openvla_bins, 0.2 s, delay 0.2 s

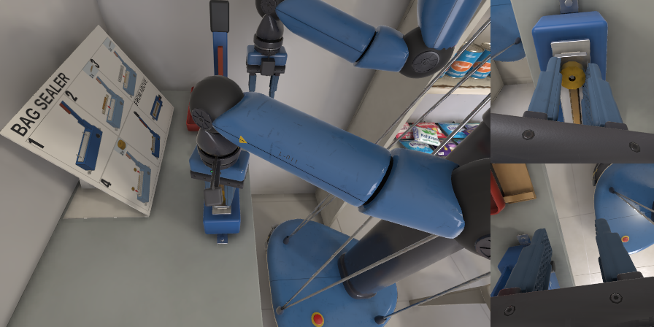R 46 -196 664, -6 65 75, 100 -1 8, 46. L -49 66 489, -5 65 76, -98 -20 10, 25. Base. Camera 518, 5 -65 -76

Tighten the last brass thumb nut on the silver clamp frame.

128 128 128 128 128 128 124 128 128 128 126 157 160 107 128 128 128
